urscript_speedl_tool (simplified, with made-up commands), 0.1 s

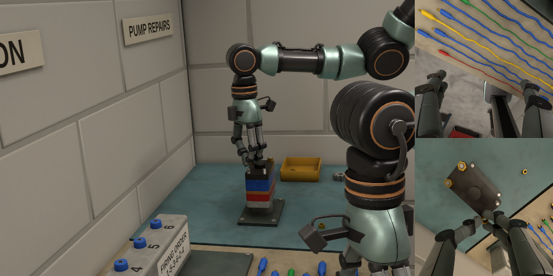R 68 361 1123, 0 100 0, 54 0 -84, 0, tips 0 -11 145, 12 7 147, -12 5 146. L 158 358 486, 0 100 0, -18 0 98, 126, tips 0 75 145, 12 -74 147, -12 -74 147. Base. Camera 521, -2 26 97, 100 8 0

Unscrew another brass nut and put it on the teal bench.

right: speedl(in_tool([0.062, 0.085, -0.010, 0.01, 0.00, 0.65]), a=5)
right: rq_move(255)
right: set_thumb([0.000, -0.014, 0.005])
right: set_index([0.000, 0.000, 0.000])
right: set_middle([0.000, 0.000, 0.000])
left: speedl(in_tool([0.000, 0.000, 0.000, 0.00, 0.00, 0.00]), a=5)
left: rq_move(0)
left: set_thumb([0.000, 0.000, 0.000])
left: set_index([0.000, 0.000, 0.000])
left: set_middle([0.000, 0.000, 0.000])
set_base([0.000, 0.000, 0.00])
